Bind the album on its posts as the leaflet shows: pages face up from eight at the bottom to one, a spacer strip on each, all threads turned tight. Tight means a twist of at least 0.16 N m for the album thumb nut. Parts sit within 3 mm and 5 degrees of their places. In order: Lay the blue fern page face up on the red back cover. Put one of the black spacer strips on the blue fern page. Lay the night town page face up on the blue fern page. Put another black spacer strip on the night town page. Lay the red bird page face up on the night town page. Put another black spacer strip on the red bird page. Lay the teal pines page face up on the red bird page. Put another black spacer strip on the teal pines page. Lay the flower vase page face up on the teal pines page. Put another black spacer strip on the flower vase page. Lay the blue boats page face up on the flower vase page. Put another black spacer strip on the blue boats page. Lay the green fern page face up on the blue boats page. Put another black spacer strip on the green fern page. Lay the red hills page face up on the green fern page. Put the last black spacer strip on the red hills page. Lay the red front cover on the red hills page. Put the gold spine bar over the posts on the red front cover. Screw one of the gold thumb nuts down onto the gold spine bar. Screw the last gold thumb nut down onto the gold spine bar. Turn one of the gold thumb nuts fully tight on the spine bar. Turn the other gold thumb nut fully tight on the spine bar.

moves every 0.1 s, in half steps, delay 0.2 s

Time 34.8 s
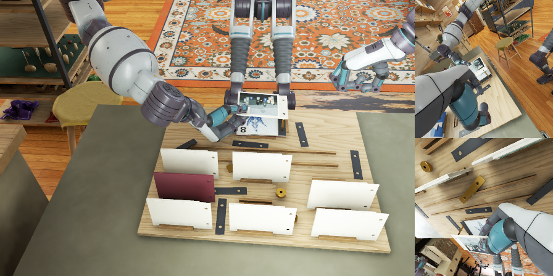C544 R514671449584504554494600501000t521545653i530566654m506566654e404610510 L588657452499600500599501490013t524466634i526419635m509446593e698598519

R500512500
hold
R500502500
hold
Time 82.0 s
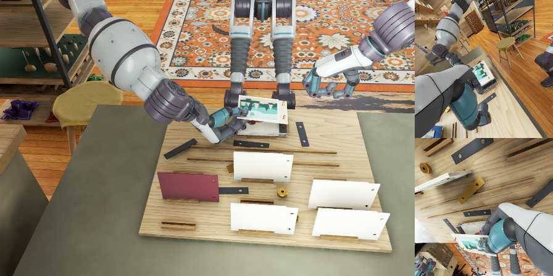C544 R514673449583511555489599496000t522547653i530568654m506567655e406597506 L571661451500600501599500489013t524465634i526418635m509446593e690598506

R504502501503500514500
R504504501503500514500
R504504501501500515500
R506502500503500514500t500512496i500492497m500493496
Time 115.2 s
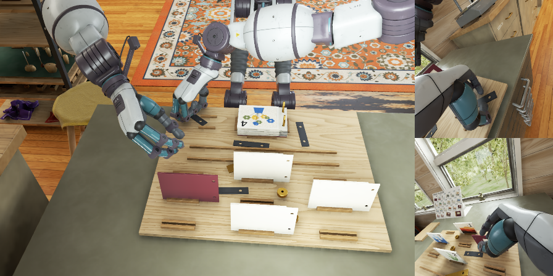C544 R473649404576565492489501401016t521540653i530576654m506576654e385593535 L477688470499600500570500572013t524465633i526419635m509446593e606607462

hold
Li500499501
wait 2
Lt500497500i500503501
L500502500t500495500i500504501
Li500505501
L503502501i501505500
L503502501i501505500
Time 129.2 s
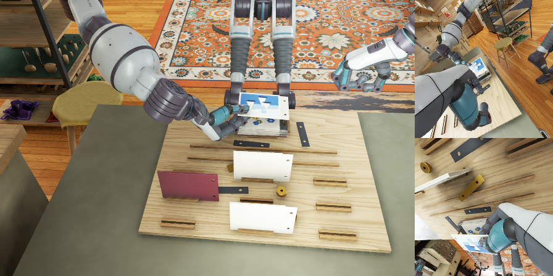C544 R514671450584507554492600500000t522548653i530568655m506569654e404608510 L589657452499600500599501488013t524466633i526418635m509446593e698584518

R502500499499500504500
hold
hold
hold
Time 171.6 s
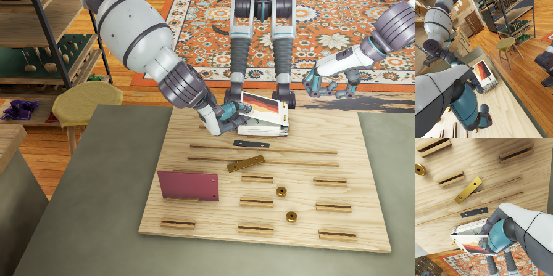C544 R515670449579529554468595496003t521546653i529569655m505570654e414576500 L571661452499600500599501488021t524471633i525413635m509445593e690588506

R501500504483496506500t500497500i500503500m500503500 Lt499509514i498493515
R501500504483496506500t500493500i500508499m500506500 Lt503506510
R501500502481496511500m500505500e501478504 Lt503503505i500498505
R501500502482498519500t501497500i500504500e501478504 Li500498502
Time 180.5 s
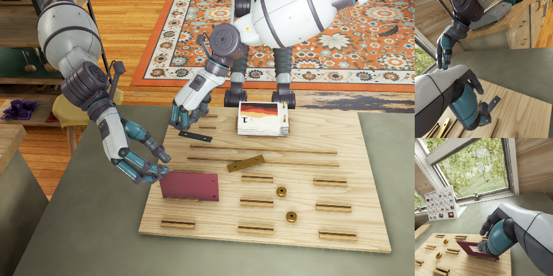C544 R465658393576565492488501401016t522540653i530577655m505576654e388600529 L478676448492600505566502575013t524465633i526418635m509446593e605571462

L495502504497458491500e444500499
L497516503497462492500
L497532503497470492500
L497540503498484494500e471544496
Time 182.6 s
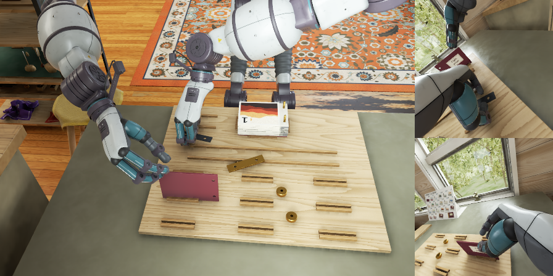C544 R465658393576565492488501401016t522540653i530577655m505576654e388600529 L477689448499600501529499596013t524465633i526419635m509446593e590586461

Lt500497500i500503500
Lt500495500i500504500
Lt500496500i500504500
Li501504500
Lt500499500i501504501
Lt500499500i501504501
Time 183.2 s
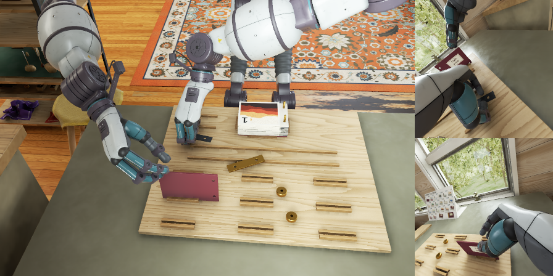C544 R465658393576565492488501401016t522540653i530577655m505576654e388600529 L477689448500600501529499596007t524461633i526422635m509446593e590586461

Lt500497500i500504500
Lt500500499i500501499
Lt500496498i500504498m500500498
Lt501493497i501507497m500501496
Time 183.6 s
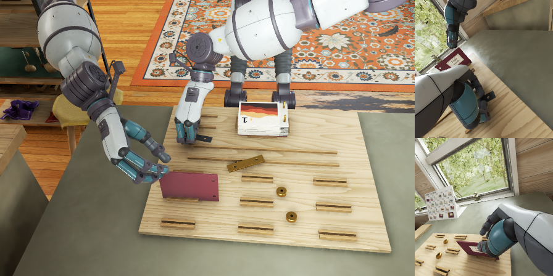C544 R465658393576565492488501401016t522540653i530577655m505576654e388600529 L477689448499600501528500596005t524461634i527425636m509446593e591586461

Lt501492497i501507497
Lt501491496i501508496m500500496
Lm500500496
Lm500500496
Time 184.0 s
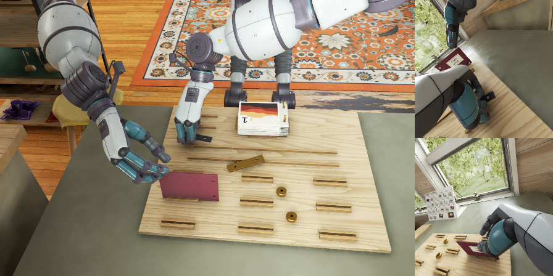C544 R465658393576565492488501401016t522540653i530577655m505576654e388600529 L477689448500600501529499596005t524461633i527425635m509446589e590586461

Lm500500496
hold
L500492500m500500496
L502474499500502500500e504482501
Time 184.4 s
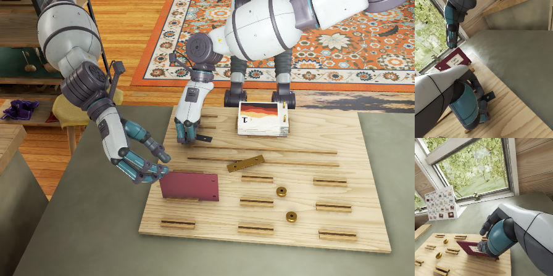C544 R465658393576565492488501401016t522540653i530577655m505576654e388600529 L477689448500600501529499596005t524461633i527425635m509446584e590586461

L515454501500510500500e526464501
L539442507500522500500m500499498e561448504
L563442509501534502500e596442508
L579450514501544502500e617446513
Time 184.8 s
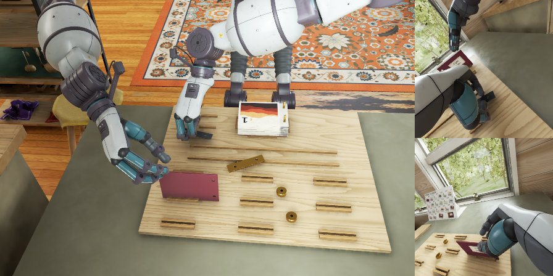C544 R464658393576565492488501401016t522540653i530577655m505576654e388600529 L478684448500600501532499595005t524461633i527425635m509446581e593583461

L588460515502550499500e629458521
L590466514502552499500e623454530
L590478514503552501500e619458536
L590488514503550501500e608456540
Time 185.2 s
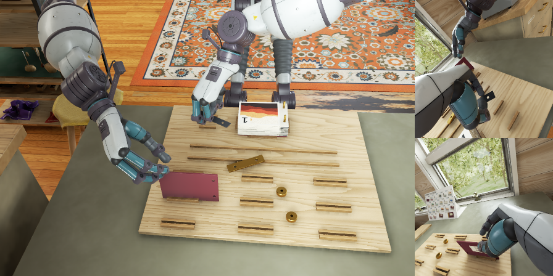C544 R465658393576565492488501401016t522540653i530577655m505576654e388600529 L494673451500600500559500581005t524461633i527425635m509445579e616571464

L590494514503550501500e588448543
L591500516502552499500e561428544
L579500512502546499500e533420539
L556498507502534499500
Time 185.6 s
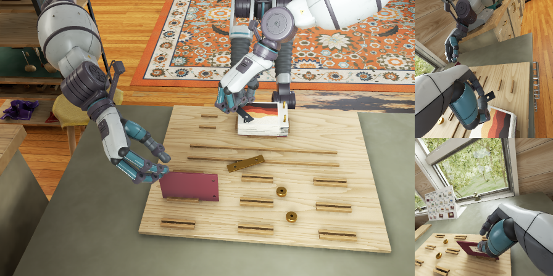C544 R465658393576565492488501401016t522540653i530577655m505576654e388600529 L513669454499600500584501554005t524461633i527425635m509445579e638562472

L543500506504524499500e489432521
L538502505504522499500e487446517
L537502503502522499500e518484515
L543502506500524500500e567546514
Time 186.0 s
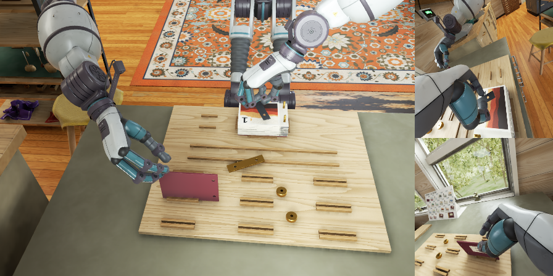C544 R465658393576565492488501401016t522540653i530577655m505576654e388600529 L526669457499600500596501529005t524461633i527425635m509445579e643547479

L550502509500528500500e609598520
L556500507502530499500
L551500507502528499500
L539500507500524500500
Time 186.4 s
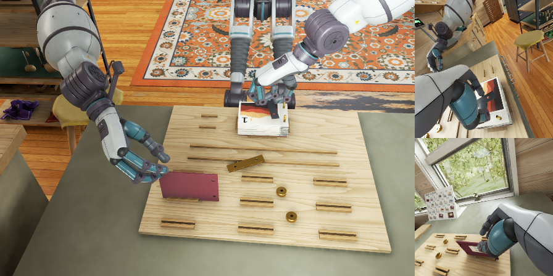C544 R464658393576565492488501401016t522540653i530577655m505576654e388600529 L535669458499600500599501511005t524461633i527425635m509445579e655554482

L521500505500514500500
hold
hold
hold
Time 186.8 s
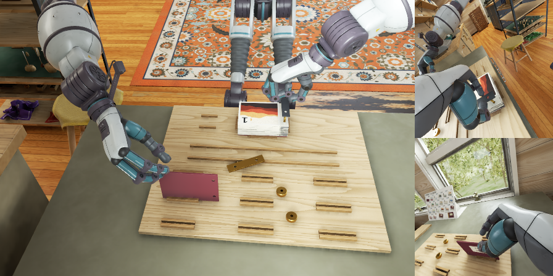C544 R465658393576565492488501401016t522540653i530577655m505576654e388600529 L544669459499600500600501494005t524461633i527425635m509445579e668567487

hold
hold
hold
L500504500499504503500
L500510500496506508500
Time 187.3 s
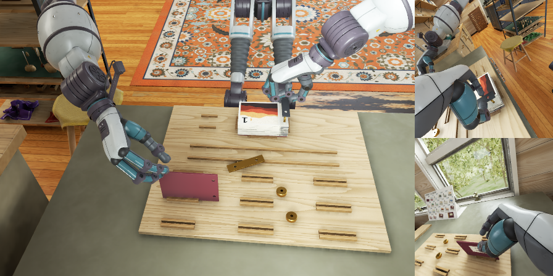C544 R465658393576565492488501401016t522540653i530577655m505576654e388600529 L544669459499600500600501494005t524461633i527425635m509445579e668567487

L502512499
L501512502
L498510501
L498512501
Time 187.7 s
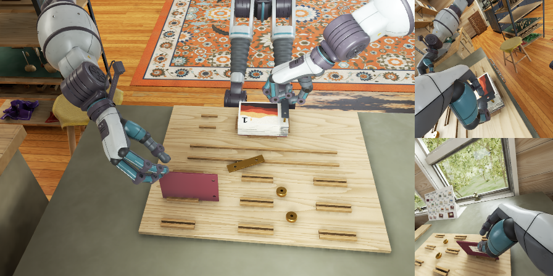C544 R465658393576565492488501401016t522540653i530577655m505576654e388600529 L544671459496600499600504492005t524461633i527425635m509445579e669571488

L500512500e497502497
L502512499e497500497
L500508500e497500497
Le497498499
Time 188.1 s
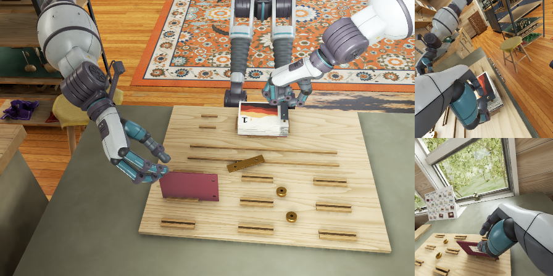C544 R464658393576565492488501401016t522540653i530577655m505576654e388600529 L544673459496600499600504492005t524461633i527425635m509445579e669572487

hold
L500498500
hold
hold
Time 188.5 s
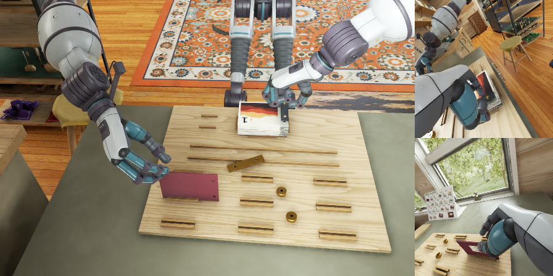C544 R465658393576565492488501401016t522540653i530577655m505576654e388600529 L544674459496600499600504492005t524461633i527425635m509445579e668572487

hold
hold
R500522500t500498500i500502500m500502500 L500512500499500498500
R500544500 L501520502501500497500
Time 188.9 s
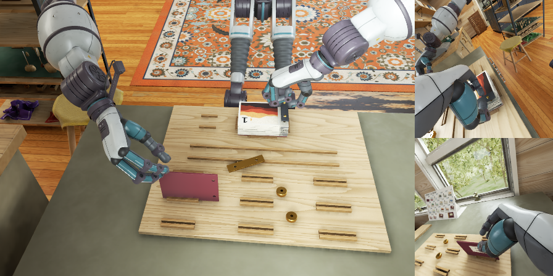C544 R465658393576565492488501401016t522540653i530577655m505576654e388600529 L544674459496600499600504492005t524461633i527425635m509445579e668572487

R500552500i500501500 L501518502
R499540498
R500522500
hold
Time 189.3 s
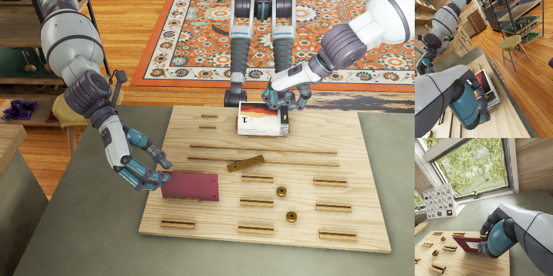C544 R464665393576565492488501401020t521538653i530578655m505578654e389604528 L544677459497600499600503492005t524461633i527425635m509445579e668573486

hold
hold
Rt500502500i500498500m500499500 Lt501493497i501506498m500499500
Rt500505500i500495500m500495500 Lt500498499i500502499m500499500
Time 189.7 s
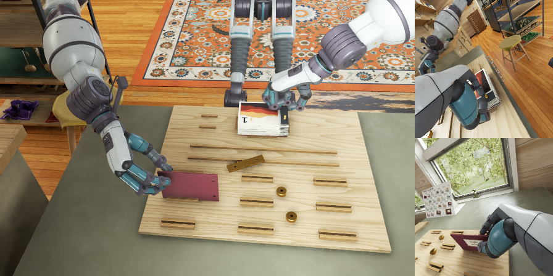C544 R464668393576565492488501401020t521538653i530578655m505578654e390606528 L544677459497600499600503492005t524461633i527425635m509445579e668573486

Ri500495500 Lt500501500i500499500m500501500
Rt500504500i500494500m500495500 Lm500501500
Rt500504500i500494500m500495500 Lt500502500
Rt500504500i500494500m500495500 Lt500503500i499496500m500501505
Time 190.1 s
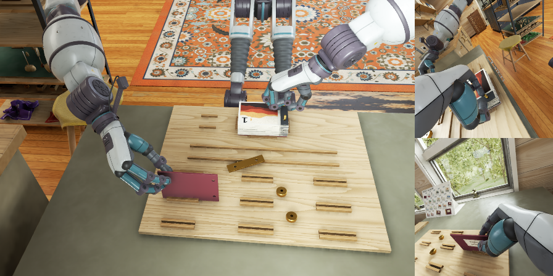C544 R464668393576565492488501401012t521542653i530574655m505574654e389606528 L544677459497600499600503492006t524461633i527425635m509444579e668573486

Rt500504500i500494500m500495500 Lt500504500i499494500m500500507
Rt500504500m500495500 Lm500499509
Rt500504498i500496498m501499499 Lm500500508
R502502499t501513495i500492496m501497498 Lm500500506
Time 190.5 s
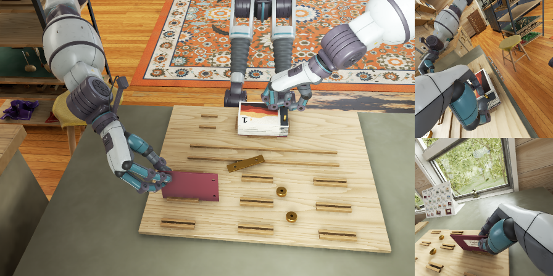C544 R464668393576565492488501401002t522546653i530568655m505569655e389606528 L544677459497600499600503492010t524464633i526421635m509446583e668573486

Rt502521492i499487494m501495497
Rt502522492i499485494m500494497 Lm500500502
hold
Rm500493497
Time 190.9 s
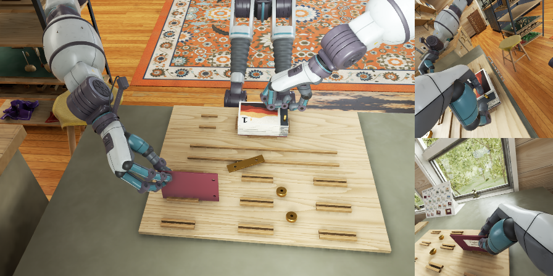C544 R465668393576565492488501401000t522548653i529566654m506568654e390606528 L544677459497600499600503492013t524465633i526418635m509446592e668573486

Rt503521492
Rm501494497
L500498500
L500486500
L504470499
L519456493499502498500e519484518
R501496502 L536452489e532486529
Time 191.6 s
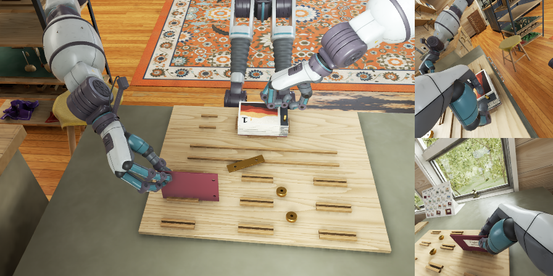C544 R465668393576565492488501401000t522548653i529566655m506567654e390606528 L544675459497600499600503492013t524466633i526418635m509446593e668572486

R500480500 L560458483501502497500e547496541
R503462503502500499500 L581468477e556510550
R516450515513500500500 L586474473503502497500e554512549
R533452533527500499500e497442497 L579476478e544508544
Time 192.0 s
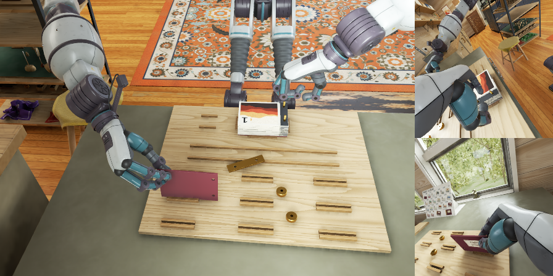C544 R464665393576564492488501401000t522548653i529566655m506567654e389605528 L554666457498600499600502490013t524466633i526418635m509446593e675570493

R545466548539502496500e501442491 L562482484501502497500e531504533
R553490559547502496500e507446485 L542488487e521500524
R561496563552500496500 L520494491
R564500566554500497500
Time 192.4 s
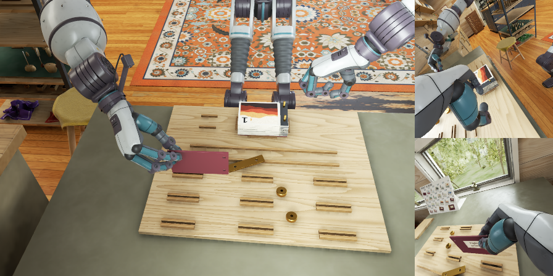C544 R472657402577563504487523403000t522548653i529566655m506567654e389594528 L570661452499600500599501489013t524466633i526418635m509446593e685572502

R564500566554500497500
R564498566554500495500 L500500500
R564500566556500495500e524478468
R565502568556500495500e528480464
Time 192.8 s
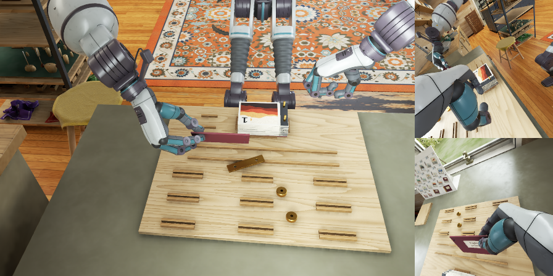C544 R486657417580555526487558420000t522548653i529566655m506567654e391586524 L571661451500600500599500489013t524466633i526418635m509446593e686572504

R564504566554500495500
R562510565554500495500
R559520562554500495500
R555530557553498494500e533520461
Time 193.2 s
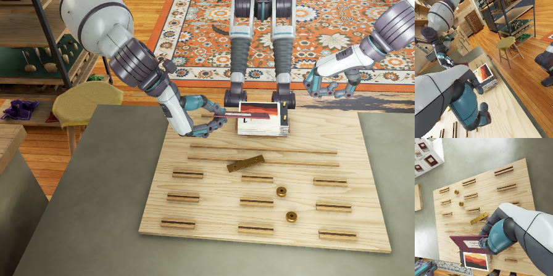C544 R499657432582538543488585449000t522548653i529566655m506567654e396582517 L572661452500600500599500489013t524466633i526418635m509446593e686572504

R550538550553498494500
R544542546549500495500
R533538533539500496500
R521530524526500497500
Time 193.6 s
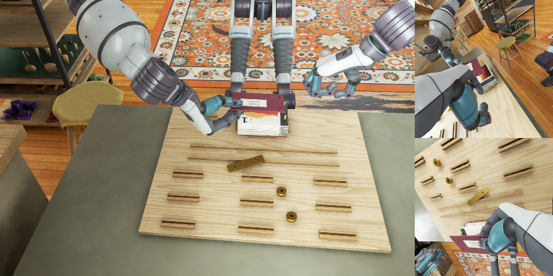C544 R511662445583516553491598485000t522548653i529566655m506567654e403586509 L572661452500600500599500489013t524466633i526418635m509446593e686572504

R510516511514500497500
R504506505
hold
R500500500
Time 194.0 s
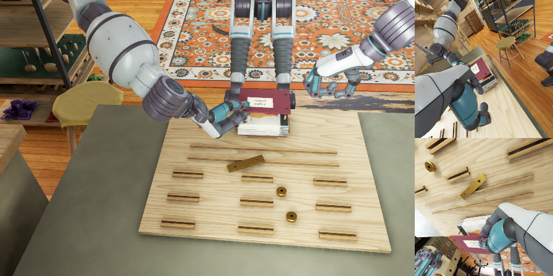C544 R515667449584505555493600502000t522548653i529566655m506567654e407593505 L571661452500600500599500489013t524466633i526418635m509446593e686572504

hold
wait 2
R498504501498502507500
R496506501499502515500e506472494
R499502503500502517500
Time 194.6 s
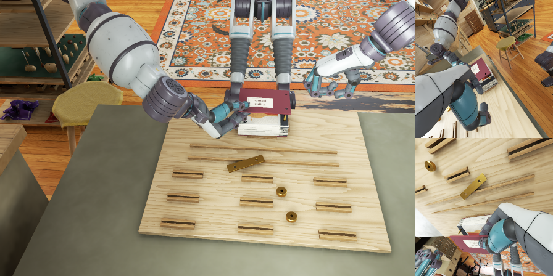C544 R515667449583505555493600502000t522548653i529566655m506567654e407593505 L571661452500600500599500489013t524466633i526418635m509446593e686572504

R503500501501502515500
R503500501502500512500
R502498499502498512500
R504498499500500513500
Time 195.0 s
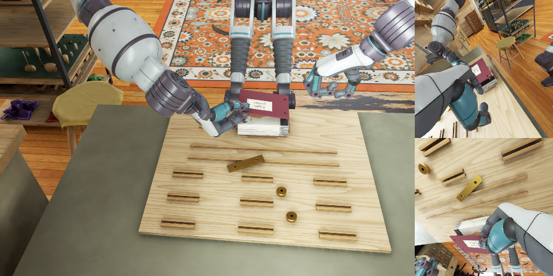C544 R514668449583514553482598502000t522548653i529566655m506567654e408587504 L572661452500600500599500489013t524466633i526418635m509446593e686572504

R504496499500500513500
R502498499501500508500
hold
hold
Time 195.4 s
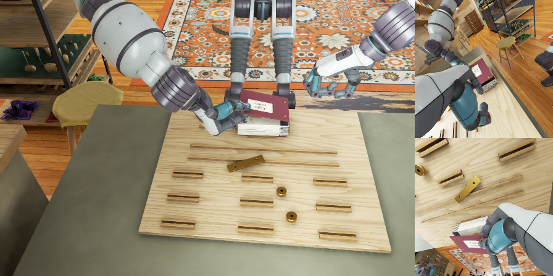C544 R515668449582521554473596503000t522548653i529566655m506567654e411583502 L571661452500600500599500489013t524466633i526418635m509446593e686572504

hold
hold
hold
hold
